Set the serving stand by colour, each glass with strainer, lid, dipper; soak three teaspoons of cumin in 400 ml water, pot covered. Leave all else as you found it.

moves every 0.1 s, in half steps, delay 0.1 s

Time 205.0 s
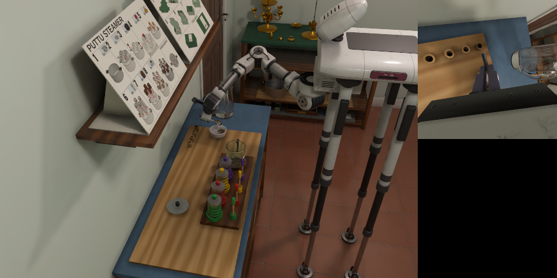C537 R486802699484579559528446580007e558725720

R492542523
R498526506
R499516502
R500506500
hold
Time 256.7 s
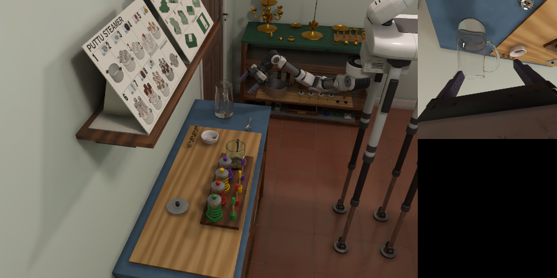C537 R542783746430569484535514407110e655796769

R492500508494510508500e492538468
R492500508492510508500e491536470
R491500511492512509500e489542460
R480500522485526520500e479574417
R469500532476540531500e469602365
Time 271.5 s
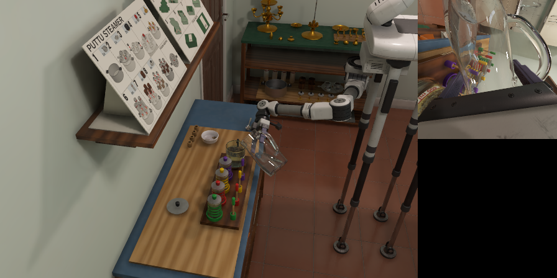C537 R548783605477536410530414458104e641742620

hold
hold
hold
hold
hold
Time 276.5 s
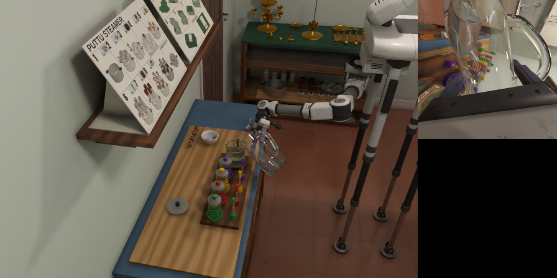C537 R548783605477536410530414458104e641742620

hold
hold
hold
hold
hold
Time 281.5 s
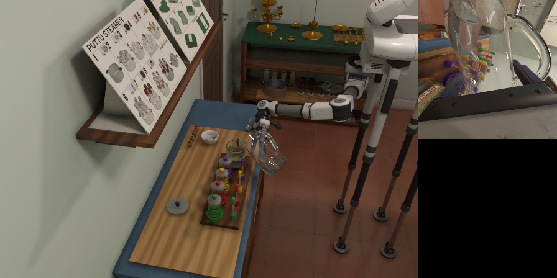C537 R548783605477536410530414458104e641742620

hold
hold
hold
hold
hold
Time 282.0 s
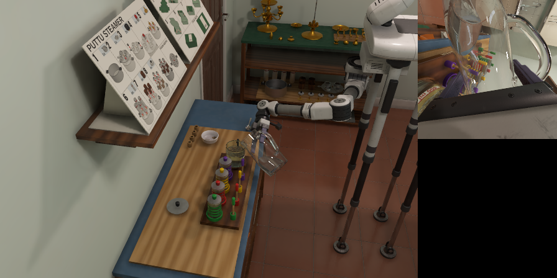C537 R548783605477536410530414458104e641742620

hold
hold
hold
hold
hold
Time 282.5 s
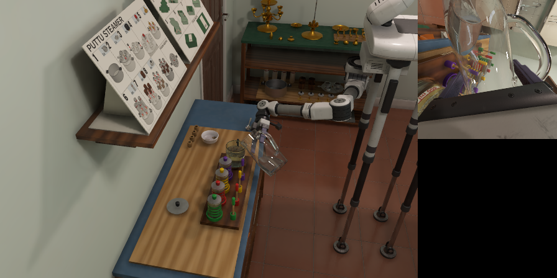C537 R548783605477536410530414458104e641742620

hold
hold
hold
R509494495503500503500
R518494488509500510500
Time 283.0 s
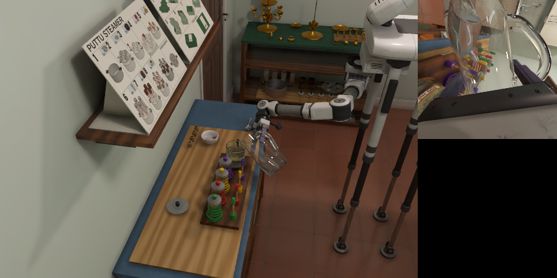C537 R548783605477536410530414458104e641742620

R528492480513500516500
R530492476515500520500
R533494475518500523500
R532496477519500526500
R533494488521500527500
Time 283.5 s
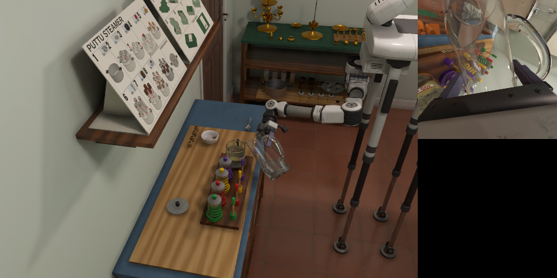C537 R554783600469545416544428446104e654745613

R532494507520500524500
R526496550516506518500
R520496589512514512500
R514496615510516507500
R510496618507514503500
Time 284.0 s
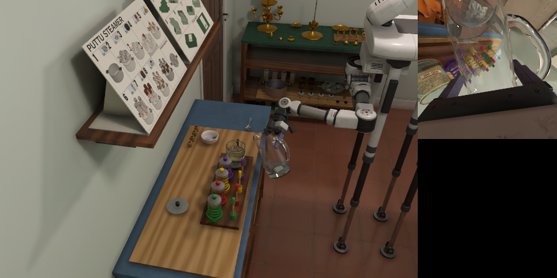C537 R561783607456552427554450432104e668751610

R505498620506514502500
R502498621506514502500
R498498621506514502500
R490498620505514504500
R481498620507516505500
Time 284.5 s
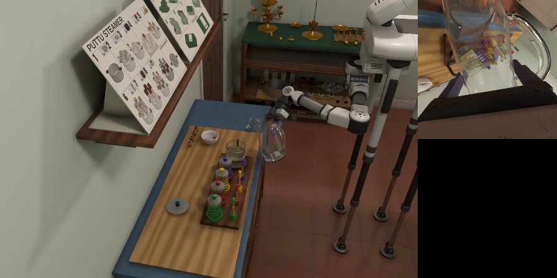C537 R561784640445556438546459421104e656755613

R473498619507516503500
R465496616507516503500
R458496613507518505500
R453496608508518506500
R452498608509516504500
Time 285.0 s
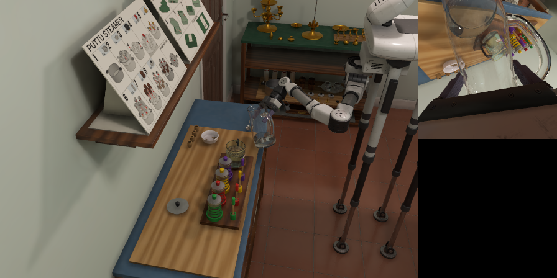C537 R554784667436558450537467413104e641757620

R451496609507514503500
R451496609507514505500
R452494608507516505500
R452496608508516506500
R452496608508516506500
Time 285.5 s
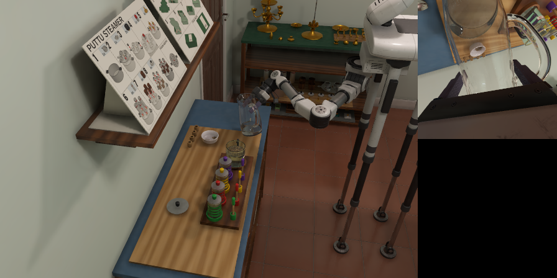C537 R539785697427559466525477406104e619760637

R452496608507514505500
R452494608507514505500
R452494608508516506500
R452494608508516506500
R452494608507516505500
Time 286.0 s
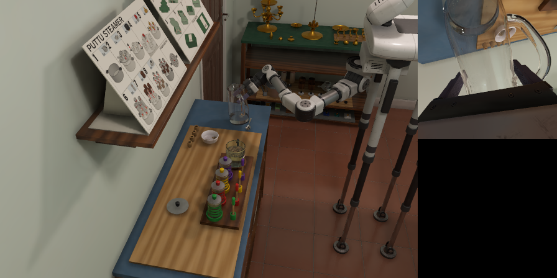C537 R526785725421558482513487402104e607762654

R452494608507516505500
R453496604509514504500
R461504586509512504500
R472516566505510504500e490512537
R483530539501506503500e498516521
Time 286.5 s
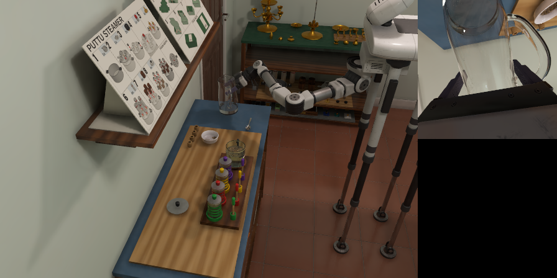C537 R514787750417556496502496400104e600765671

R492538523e501518513
R499532508e504516502
R501518503499500502500e503510497
R503504499e503502493
Re503500493
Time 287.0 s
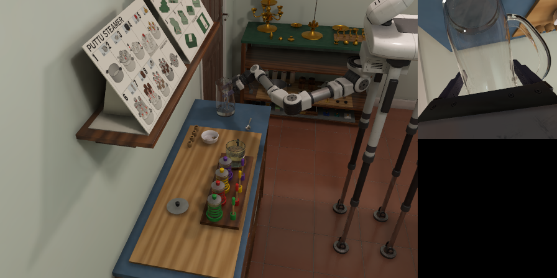C537 R512796754417555498500496400104e600768673

hold
R503492499499500502500
R503492499501500503500
hold
R502494501501500503500
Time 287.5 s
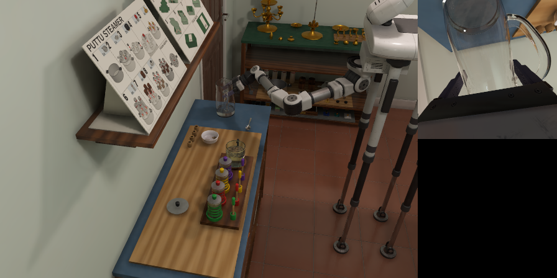C537 R512796754416555498500497400104e600768673

hold
hold
R501504498498500504500
R501514498500502504500
R503518499
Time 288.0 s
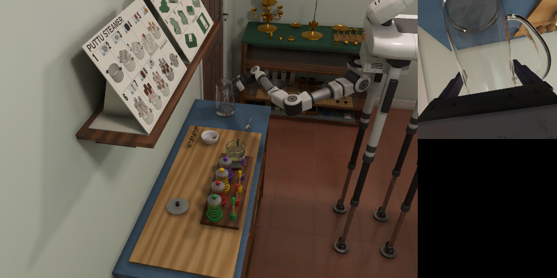C537 R512796754416554499500497400104e600769673

R502516501
hold
hold
hold
hold
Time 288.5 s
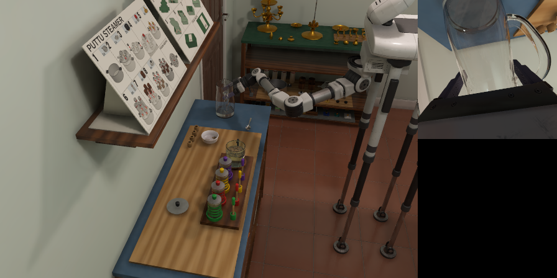C537 R513797754414551500499498400104e601770672

hold
R497516501
hold
hold
hold
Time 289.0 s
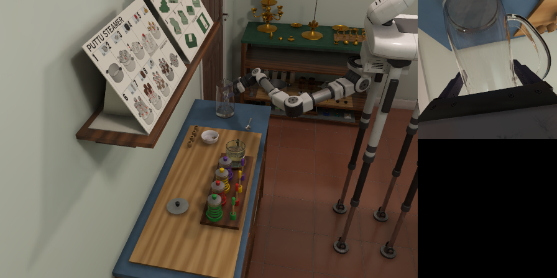C537 R513797754414551500499498400104e601771672

hold
hold
hold
hold
hold
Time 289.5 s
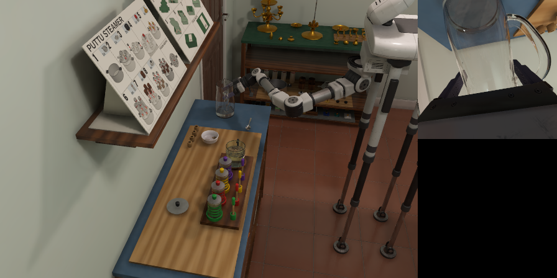C537 R513797754414551500499498400104e601771672

hold
hold
hold
hold
hold
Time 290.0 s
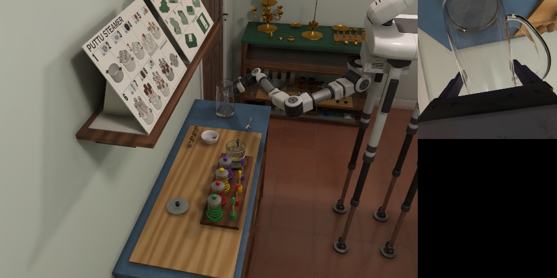C537 R513797754414551500499498400104e601771672

hold
hold
hold
hold
hold
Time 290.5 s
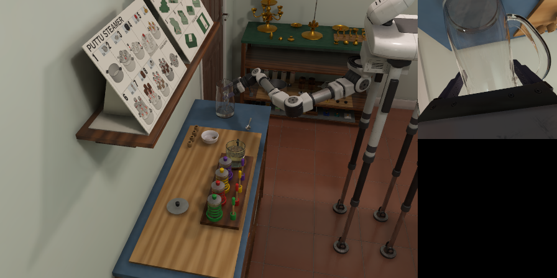C537 R513797754414551500499498400104e601770672

hold
hold
hold
hold
hold
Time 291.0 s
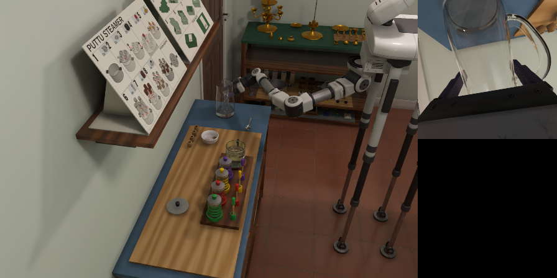C537 R513797754414551500499498400104e601770672

hold
hold
hold
hold
hold
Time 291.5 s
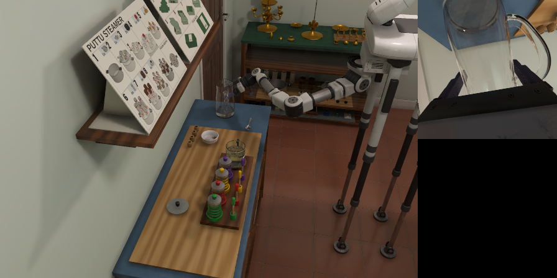C537 R513797754414551500499498400104e601770672

hold
hold
hold
hold
hold
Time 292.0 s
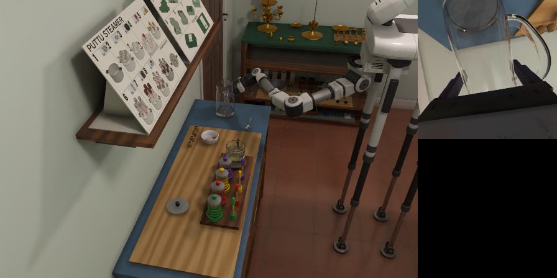C537 R513797754414551500499498400104e601770672

hold
hold
hold
hold
hold
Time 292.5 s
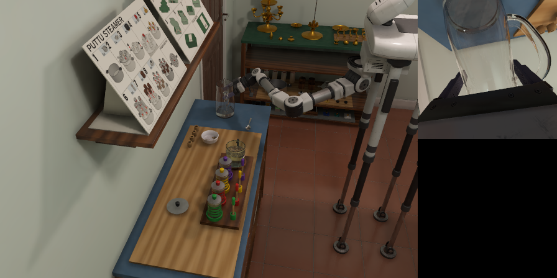C537 R513797754414551500499498400104e601770672

hold
hold
hold
hold
hold
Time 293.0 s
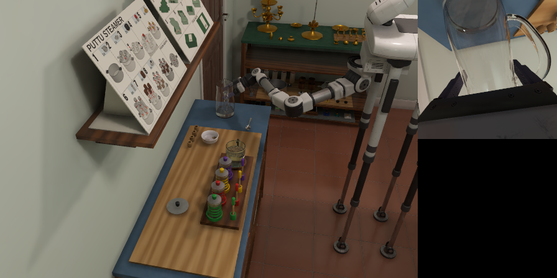C537 R513797754414551500499498400104e601770672

hold
hold
hold
hold
hold
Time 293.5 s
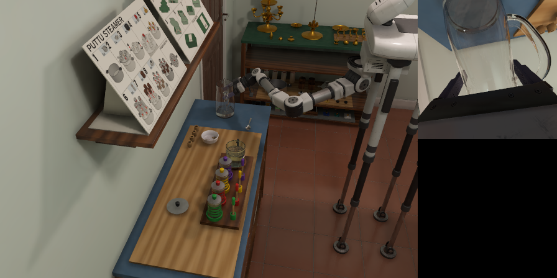C537 R513797754414551500499498400104e601770672

hold
hold
hold
hold
hold
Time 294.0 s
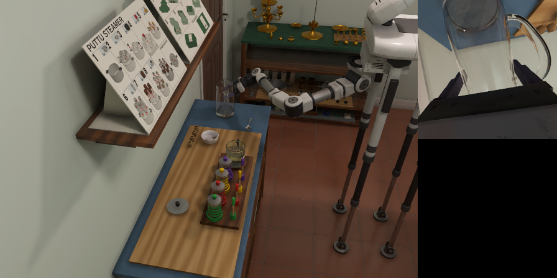C537 R513797754414551500499498400104e601770672

hold
hold
hold
hold
hold
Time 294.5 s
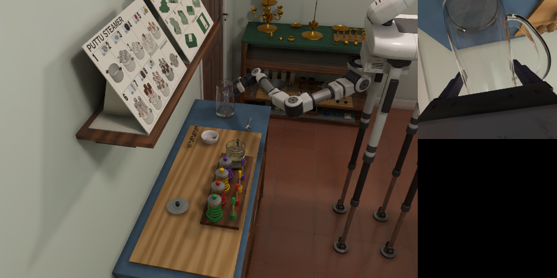C537 R513797754414551500499498400104e601770672

hold
hold
hold
hold
hold
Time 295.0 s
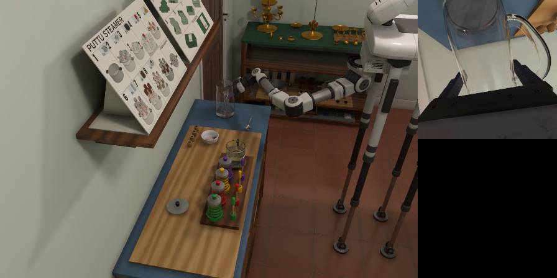C537 R513797754414551500499498400104e601770672

hold
hold
hold
hold
hold
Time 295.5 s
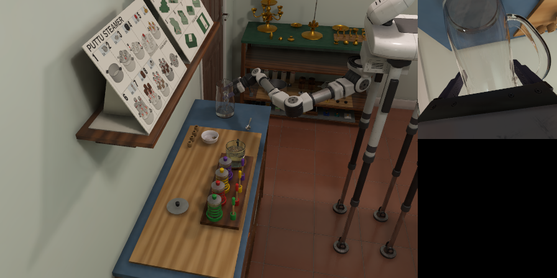C537 R513797754414551500499498400104e601770672

hold
hold
hold
hold
hold
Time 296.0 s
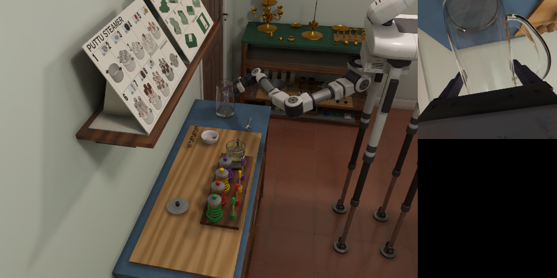C537 R513797754414551500499498400104e601770672

hold
hold
hold
hold
hold
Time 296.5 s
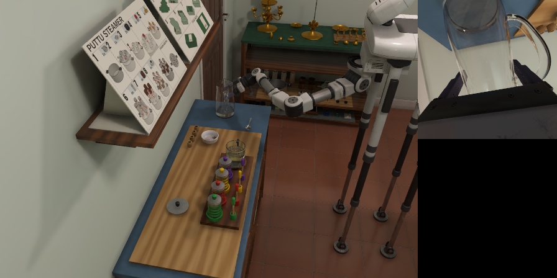C537 R513797754414551500499498400104e601770672

hold
hold
hold
hold
hold
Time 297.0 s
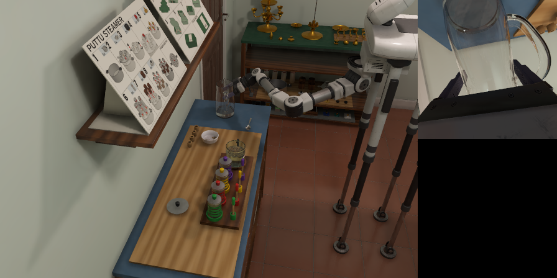C537 R513797754414551500499498400104e601770672

hold
hold
hold
hold
hold
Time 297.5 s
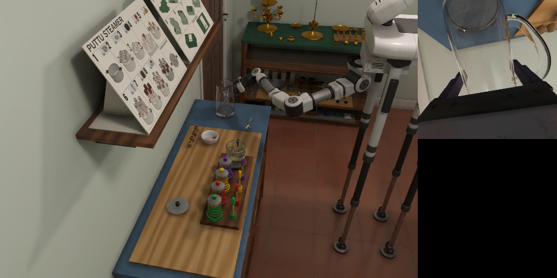C537 R513797754414551500499498400104e601770672

hold
hold
hold
hold
hold
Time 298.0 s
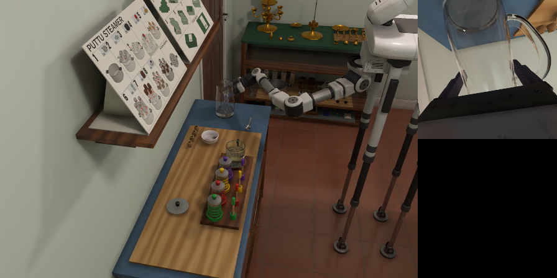C537 R513797754414551500499498400104e601770672

hold
hold
hold
hold
hold
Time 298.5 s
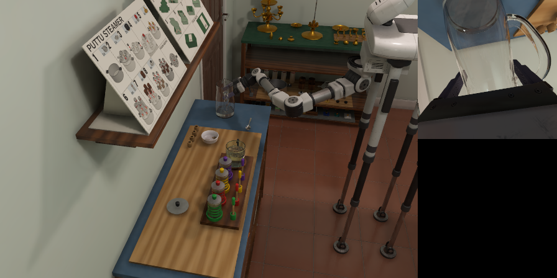C537 R513797754414551500499498400104e601770672

hold
hold
hold
hold
hold
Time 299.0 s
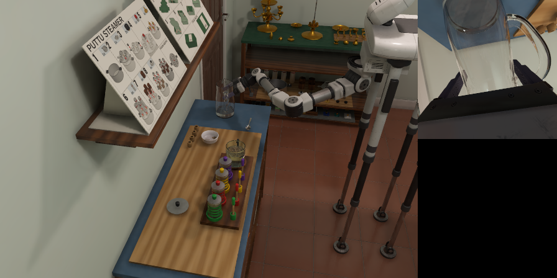C537 R513797754414551500499498400104e601770672

hold
hold
hold
R499510502499500497510
R502502501
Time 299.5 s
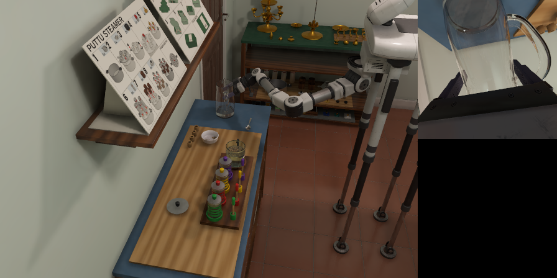C537 R513797754414551500499498400104e601770672

R502500501
R502500501501500498500
hold
hold
R504500500
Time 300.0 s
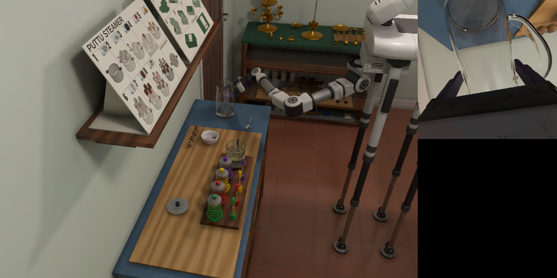C537 R513797754415552500499498400110e601770672

R511502500
R520502500
R530504500
R542502498
R555500500e506498481
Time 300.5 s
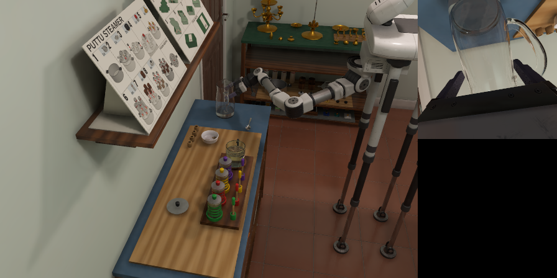C537 R516797754415552500499498400110e601771671

R572494500
R585490500
R597494496
R602498485
R595504462
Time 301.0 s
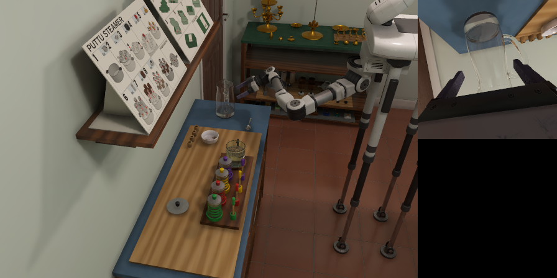C537 R538796754415552500499498400110e604772664

R581508439500496500500
R552512416499488508500
R527514401498482514500
R509516393497480516500
R504516389496484514500
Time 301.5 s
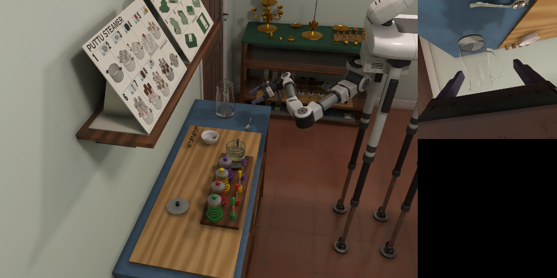C537 R553799735412546492507497400110e615775648

R501516387497486512500
R501516387499486513500
R501516387499484513500
R502516390497484512500
R500516389497484512500
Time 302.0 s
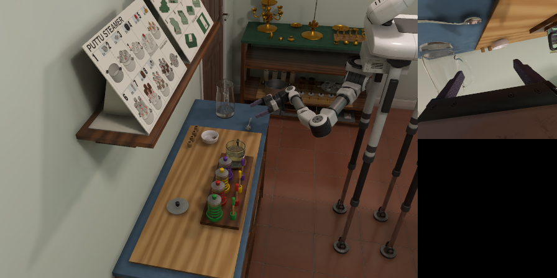C537 R553802709409537481519497402110e628774633

R501518387497486512500
R501518387497486512500
R503516388497486512500e576496459
R502516390499486513500
R503518388499484513500
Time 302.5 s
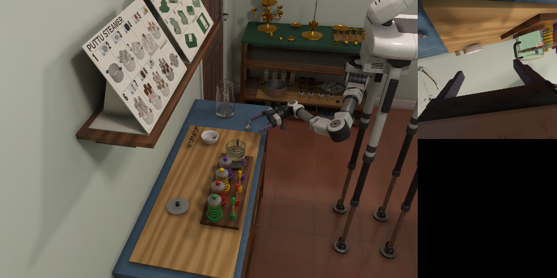C537 R553807680409526468532497405110e647771620

R503518388497484512500
R502516394497486512500
R501512411498490510500
R502510434499492506500
R501506457500494504500
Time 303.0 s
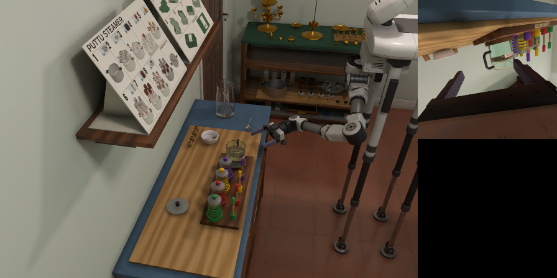C537 R554811651411515457544500410110e664770613

R500504474499496502500
R500502489
hold
hold
hold
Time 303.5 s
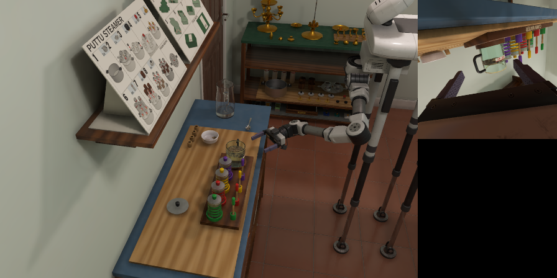C537 R554811647412514455546500411110e665770613

hold
R497502501
hold
hold
R500502500
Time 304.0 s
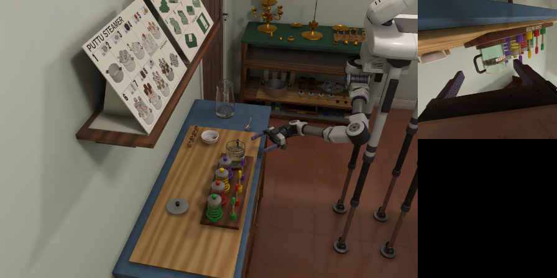C537 R554812647412514455546500411110e665770613

hold
hold
hold
hold
hold
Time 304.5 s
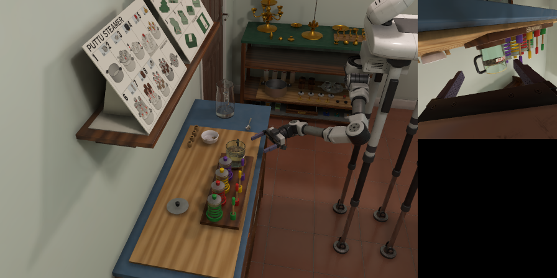C537 R554812647412514455546500411110e665771613

hold
hold
hold
hold
hold
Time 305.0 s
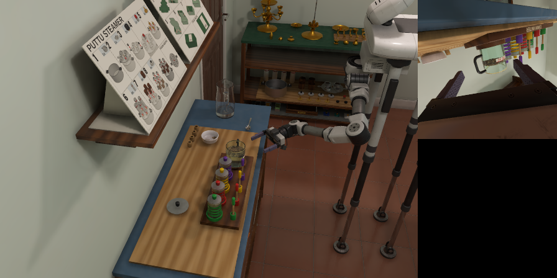C537 R554812647412514455546500411110e665771613

hold
hold
hold
hold
hold
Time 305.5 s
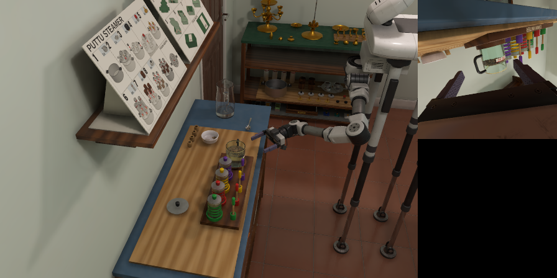C537 R554812647412514455546500411110e665771613

hold
hold
hold
hold
hold
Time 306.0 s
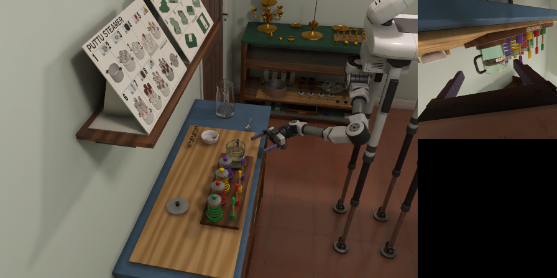C537 R554812647412514455546500411110e665771613

hold
hold
hold
hold
hold
